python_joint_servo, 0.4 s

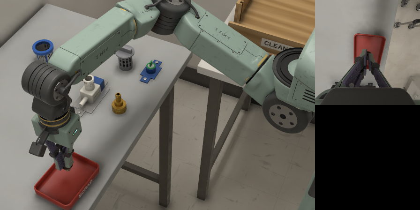R joints 5 112 -85 90 -68 95 -10, 609 363 926, 0 0 -100, -99 -12 0, 3. Torso joints 575. Camera 107 800 1820, 34 -57 -75, -86 -52 0
arm.servo_j([0.084, 1.946, -1.478, 1.579, -1.194, 1.656, -0.167])
arm.gripper.move(0.003)
torso.move(0.575)

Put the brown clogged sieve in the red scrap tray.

arm.servo_j([0.088, 1.940, -1.483, 1.589, -1.199, 1.648, -0.164])
arm.gripper.move(0.000)
